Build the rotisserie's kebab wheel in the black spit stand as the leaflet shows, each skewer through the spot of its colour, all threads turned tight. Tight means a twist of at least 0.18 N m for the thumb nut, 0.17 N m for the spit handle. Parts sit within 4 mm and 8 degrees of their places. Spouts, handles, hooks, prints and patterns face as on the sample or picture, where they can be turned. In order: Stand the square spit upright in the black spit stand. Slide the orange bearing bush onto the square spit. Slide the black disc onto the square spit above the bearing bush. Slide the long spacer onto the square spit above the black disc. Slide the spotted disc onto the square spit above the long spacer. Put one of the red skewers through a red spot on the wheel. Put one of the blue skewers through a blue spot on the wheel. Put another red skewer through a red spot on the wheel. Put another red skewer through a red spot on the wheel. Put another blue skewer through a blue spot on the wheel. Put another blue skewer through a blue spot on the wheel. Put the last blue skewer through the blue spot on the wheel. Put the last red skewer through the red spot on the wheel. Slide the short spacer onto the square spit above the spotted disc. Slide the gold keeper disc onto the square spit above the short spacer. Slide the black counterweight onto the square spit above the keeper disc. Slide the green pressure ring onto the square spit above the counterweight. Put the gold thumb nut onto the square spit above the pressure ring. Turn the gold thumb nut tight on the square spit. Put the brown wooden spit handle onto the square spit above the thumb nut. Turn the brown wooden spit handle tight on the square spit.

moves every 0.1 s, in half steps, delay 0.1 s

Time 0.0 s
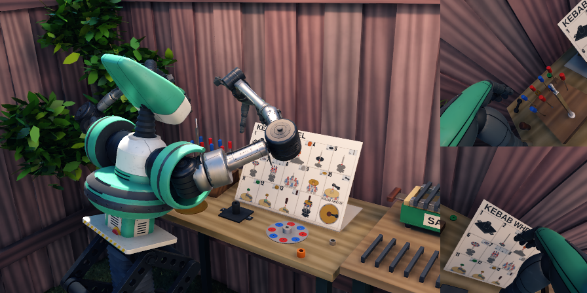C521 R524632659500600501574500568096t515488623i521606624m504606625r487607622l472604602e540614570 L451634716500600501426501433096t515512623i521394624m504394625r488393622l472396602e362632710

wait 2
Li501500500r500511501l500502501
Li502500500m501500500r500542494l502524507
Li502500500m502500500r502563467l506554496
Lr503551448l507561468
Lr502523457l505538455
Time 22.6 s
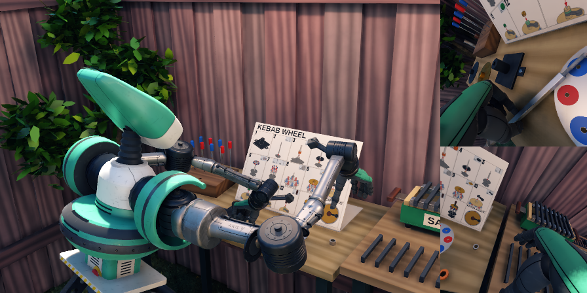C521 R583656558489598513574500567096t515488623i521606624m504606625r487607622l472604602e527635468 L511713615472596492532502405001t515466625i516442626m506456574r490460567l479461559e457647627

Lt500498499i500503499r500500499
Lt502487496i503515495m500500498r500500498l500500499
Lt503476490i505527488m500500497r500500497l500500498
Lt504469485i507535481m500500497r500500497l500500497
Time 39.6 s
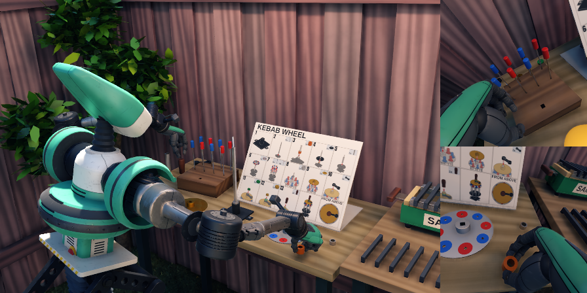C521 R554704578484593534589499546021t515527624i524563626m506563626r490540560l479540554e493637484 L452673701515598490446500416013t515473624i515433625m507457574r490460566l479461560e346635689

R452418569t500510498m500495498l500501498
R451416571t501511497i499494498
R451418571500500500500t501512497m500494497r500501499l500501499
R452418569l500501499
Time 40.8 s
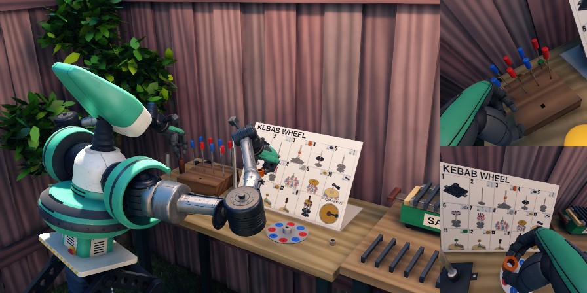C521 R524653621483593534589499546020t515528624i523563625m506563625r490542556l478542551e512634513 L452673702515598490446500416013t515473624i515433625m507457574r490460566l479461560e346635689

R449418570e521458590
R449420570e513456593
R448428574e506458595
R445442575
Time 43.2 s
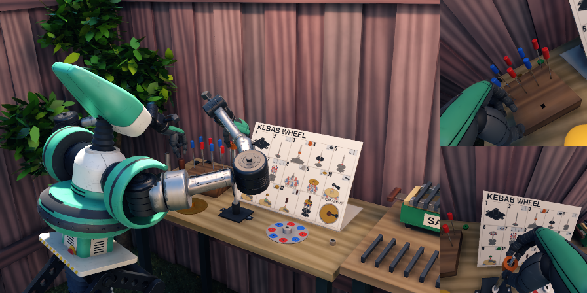C521 R505644648485593532589498546021t515527624i524563625m507563626r490543556l478542551e515626543 L452673702515598490446500416013t515473624i515433625m507457574r490460566l479461560e345634689

hold
R498498499
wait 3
R500530500
R501562498
R501592498
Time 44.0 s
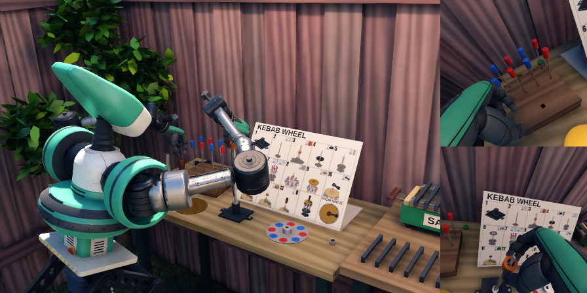C521 R505648648485593532588498547021t515527624i524563625m507563626r490543556l478542551e516629542 L451673702515598490446500416013t515473624i515433625m507457574r490460566l479461560e345634689

R501602498
R498610499
R498610499
R500610500e501538492
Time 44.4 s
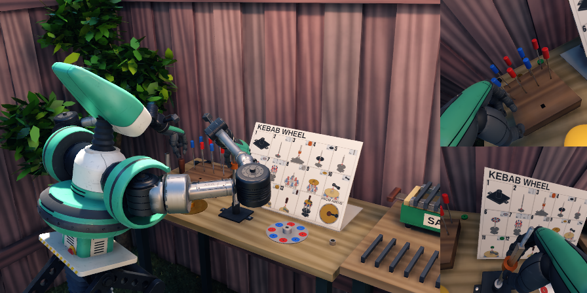C521 R505669648485593532589499546021t515527624i524563625m507563626r490543556l478542551e516638540 L452673702515598490446500416013t515473624i515433625m507457574r490460566l479461560e345634689

R499608497e498536493
R499600497t501509498i500496499m499495498e497536497
R501584498t501510498i500495499m499494497
R500560500
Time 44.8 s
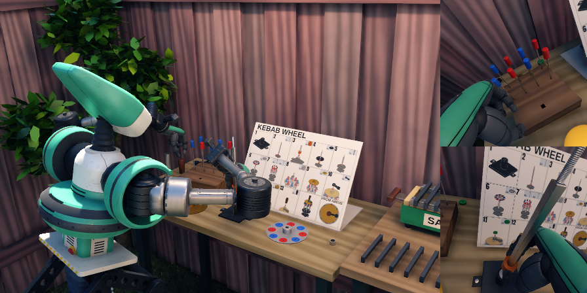C521 R505691648485593532589499546021t515528624i524563625m506563626r490543556l478542551e516646539 L452673702515598490446500416013t515473624i515433625m507457574r490460566l479461560e345634689

R500534500t501511498i499495499
R500514500
Rt501512497
hold
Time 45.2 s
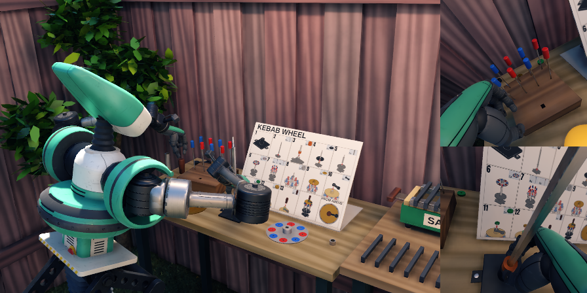C521 R505697648485593532589498546020t516528625i524563626m506562625r490543556l478542551e516648539 L452673702515598490446500416013t515473624i515433625m507457574r490460566l479461560e345634689

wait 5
Lt500501501i500498501m500500501
Lt500509502i500489502m499499511
Lt499523502i502476502m498488533
Lt500533499i506468499m497459547
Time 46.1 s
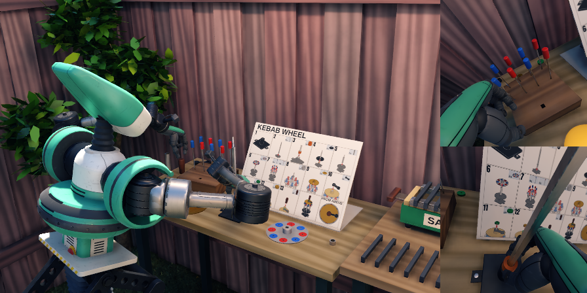C521 R505697648485593532589499546020t516528624i524563626m506563625r490543556l478542551e516648539 L452673702515598490446500416029t515482626i515421628m506456588r490460566l479461560e345634689

Lt500530497i506475497m500440537
Li506485496m502456516
Rt500511497m500495498 Lm502474502
Lm501490499
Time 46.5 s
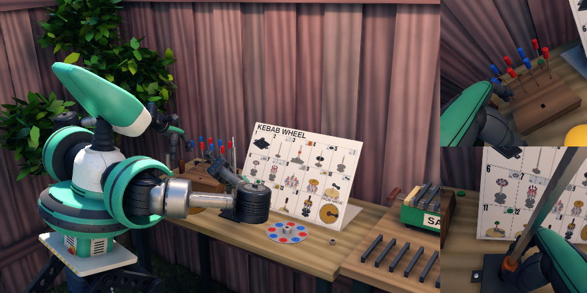C521 R505697648485593532589499546020t516528624i524563626m506563625r490543556l478542551e516648539 L452673702515598490446500416096t515511623i523398626m506400625r490460566l479461560e345634689

Li501496499m500494500
hold
Rt500509498
Rt500508498i499496499m500496499
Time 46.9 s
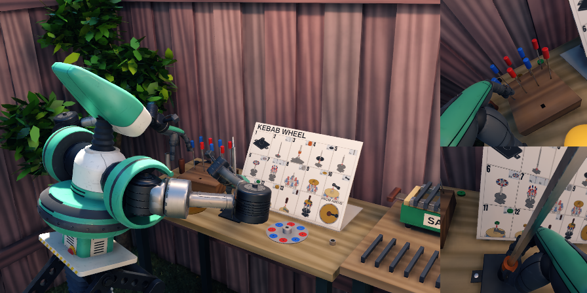C521 R505697648485593532589499546020t515528624i524563626m506563625r490543556l478542551e516648539 L452673702515598490446500416096t515512623i523395625m506393625r490460566l479461560e345634689

hold
R500502500
R500500500t500504499i500498499m500498499 L489508500501502498500t500490502i500506501m500506500
Rt501500500i501500500m500500499 L468526499498506495500t500484502i500512501m500511500
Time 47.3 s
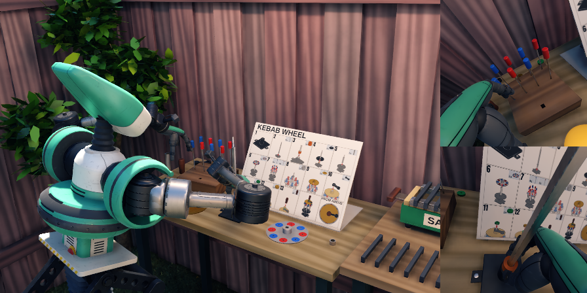C521 R505697648485593532589499546021t515527624i524563626m506563625r490543556l478542551e516648539 L451673702515598490445500416096t515510624i523397625m506395625r490460566l479461560e344635689

Rt500499500i500501500m500501500 L444548495495512492500t500485501i500511500m500512500
R498498499t500499500i500502500m500502500 L425564495491516490500t500490500m500512500
R504492491t500498500i499503500m500502500 L414574495490518487500t500491499i500507499m500512500
R513482471t500497500i500503500m500503500 L412576494488518487500t500490500i500511500m500512500
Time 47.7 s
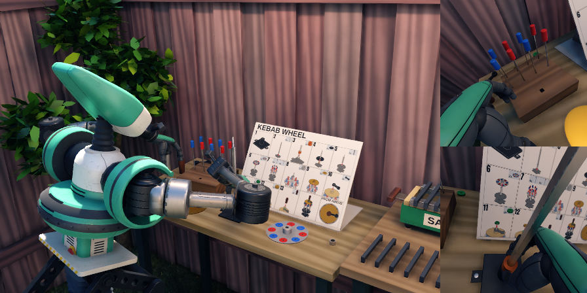C521 R505697647485593532589499546025t516525624i524565626m506565625r490543556l478542551e516647538 L437686700520596483437500422068t515493625i523410625m506411625r490460566l479461560e327638680

R529470453t500492500i500509500m500509500r500498503l501498502 L413574492490518487500t500495500i500512500m500510500
R542462441498500499500t500494500m500509500r500497504l500499503 L415574493490520487500t500496500i500505500m500505500e431500435
R553456435494500498500r500498506l501498506 L429568494492516488500m500501500e453504450
R560452429493500497500r500500504l500499504 L456556498495510492500t501488499i500505500m500505499r500500498l500499498
